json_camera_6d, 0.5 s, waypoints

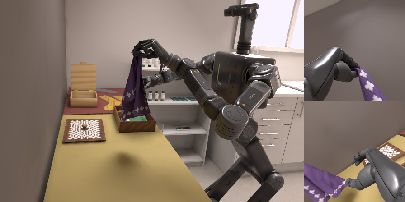R -68 -75 1309, -26 49 -83, -96 -14 22, 46, tips 15 16 124, 23 78 125, 7 77 125, -10 40 66, -22 39 60. L -66 -211 1047, -98 14 15, 17 95 25, 0, tips 14 -36 125, 23 -49 125, 8 -50 126, -10 -43 56, -22 -41 51. Base. Camera 587, 7 -96 -28
{"right": {"position": [-0.068, -0.075, 1.309], "rotation": [0.005, -0.859, -0.512, -0.964, -0.139, 0.225], "gripper": 0.046, "thumb": [0.015, 0.016, 0.124], "index": [0.023, 0.078, 0.125], "middle": [0.007, 0.077, 0.125], "ring": [-0.010, 0.040, 0.066], "little": [-0.022, 0.039, 0.060]}, "left": {"position": [-0.066, -0.211, 1.047], "rotation": [0.112, -0.273, 0.956, 0.172, 0.952, 0.252], "gripper": 0.000, "thumb": [0.014, -0.036, 0.125], "index": [0.023, -0.049, 0.125], "middle": [0.008, -0.050, 0.126], "ring": [-0.010, -0.043, 0.056], "little": [-0.022, -0.041, 0.051]}, "base": [0.000, 0.000, 0.000]}

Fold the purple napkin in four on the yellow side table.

{"right": {"position": [-0.051, -0.024, 1.255], "rotation": [-0.035, -0.866, -0.499, -0.913, -0.175, 0.368], "gripper": 0.032, "thumb": [0.015, 0.023, 0.124], "index": [0.024, 0.073, 0.125], "middle": [0.007, 0.071, 0.125], "ring": [-0.010, 0.040, 0.065], "little": [-0.021, 0.040, 0.059]}, "left": {"position": [-0.084, -0.203, 1.015], "rotation": [-0.378, -0.286, 0.880, 0.149, 0.920, 0.363], "gripper": 0.000, "thumb": [0.017, -0.058, 0.118], "index": [0.020, -0.038, 0.121], "middle": [0.005, -0.040, 0.121], "ring": [-0.010, -0.043, 0.056], "little": [-0.021, -0.041, 0.051]}, "base": [0.000, 0.000, 0.000]}
